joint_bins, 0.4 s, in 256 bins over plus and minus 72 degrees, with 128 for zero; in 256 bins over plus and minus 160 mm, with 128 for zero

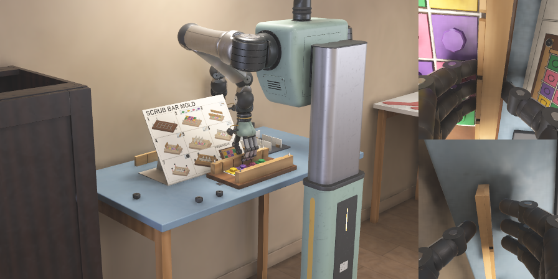R joints 82 6 -129 33 -58 28 -45, 688 -206 877, 0 0 -100, -99 12 0, 25, tips 0 -22 145, 23 21 146, 0 21 146, -23 21 146. L joints 97 -4 -128 110 -52 -5 20, 343 -22 894, -2 1 -100, 100 -1 -2, 18, tips 0 19 145, 23 -17 146, 0 -17 146, -23 -17 147. Torso joints 846. Base. Camera -1257 1611 1638, 71 -64 -28, -67 -74 -1

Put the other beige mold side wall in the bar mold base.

128 128 128 128 128 128 128 24 128 134 128 128 122 128 128 123 128 128 122 128 128 128 128 128 128 128 128 44 128 142 133 128 119 131 128 120 130 128 120 130 128 128 128 128
